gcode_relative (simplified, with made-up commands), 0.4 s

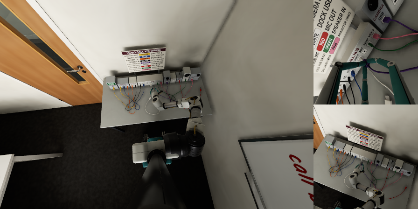R 676 -55 76, 85 2 -53, -53 -2 -85, 7, tips 0 -4 196, 12 3 199, -12 3 199. Base. Camera 33 -15 1202, 36 -4 -93, -13 -99 0

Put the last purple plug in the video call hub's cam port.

G91 G1 X32.3 Y48.8 Z-18.8 A-0.2 B0.1 C-0.5 S0.0
